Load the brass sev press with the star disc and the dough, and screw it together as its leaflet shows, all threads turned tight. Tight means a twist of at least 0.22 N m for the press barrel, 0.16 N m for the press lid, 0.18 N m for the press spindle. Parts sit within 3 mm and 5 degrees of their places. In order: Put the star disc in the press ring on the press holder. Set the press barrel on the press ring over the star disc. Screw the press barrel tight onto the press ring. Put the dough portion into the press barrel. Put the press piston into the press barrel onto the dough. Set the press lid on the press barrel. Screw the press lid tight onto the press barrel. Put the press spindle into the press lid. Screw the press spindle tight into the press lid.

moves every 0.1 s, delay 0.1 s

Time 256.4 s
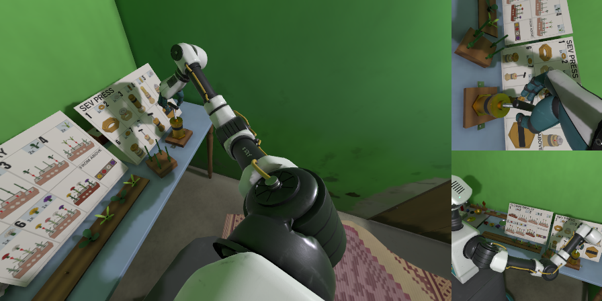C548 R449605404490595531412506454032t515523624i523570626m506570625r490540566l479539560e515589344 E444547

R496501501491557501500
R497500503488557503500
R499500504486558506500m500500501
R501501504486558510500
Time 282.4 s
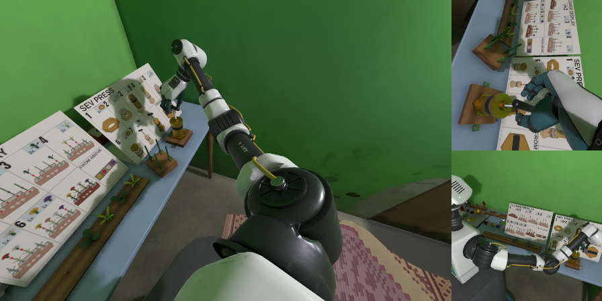C548 R450607404478594526433505426033t515523625i523570626m507571626r490540566l479539560e509583345 E444547

hold
R502501500500503500500
R501502500500512500500
R500502499500524500500
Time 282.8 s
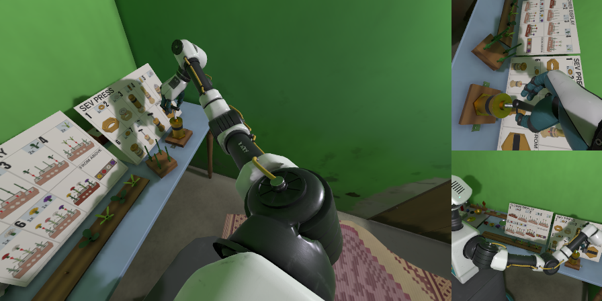C548 R450607404479594527431505428033t515523625i523570626m507571626r490540566l479539560e509584345 E444547

R499502498499537500500
R498502498497546499500
R498501500494551500500
R497501501492552501500
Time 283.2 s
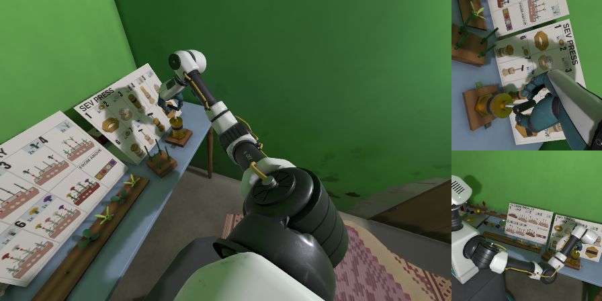C548 R449607404497595531404505472033t515523625i523570626m507571626r490540566l479539560e517593342 E444547

R498501503489553503500m499499499
R499500504488552505500
R501500504487552508500
R502500504488552511500
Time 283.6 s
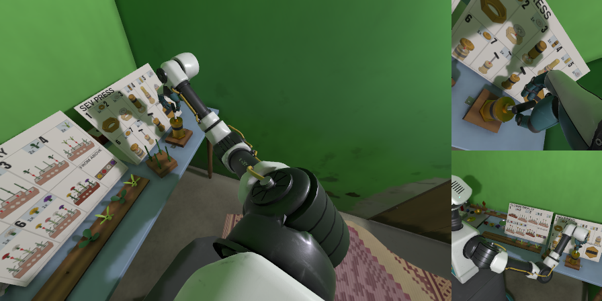C548 R448607404509599513410502543034t515522625i523570626m506571625r490540566l479539560e513599338 E444547

R503501503490552514500
R504501503492551516500
R505502502495551517500m500499500
R505502501498550516500t500501500
